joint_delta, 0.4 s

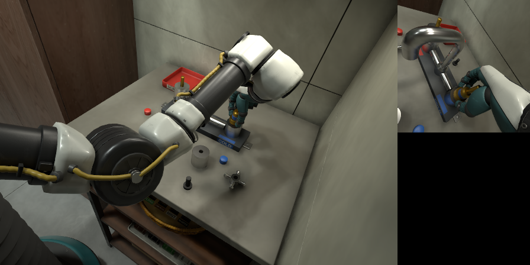R joints 46 35 63 52 -84 -43, 585 -464 81, 0 0 -100, 87 50 0, 29, tips 14 25 125, 25 69 126, 6 69 126, -10 43 56, -22 42 51. Torso joints 353. Base. Camera 73 -540 500, 68 23 -70, 43 -90 11

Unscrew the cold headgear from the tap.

R394448666210558990509t501495500i499504500m501505500r500498506l500499504 B500500500
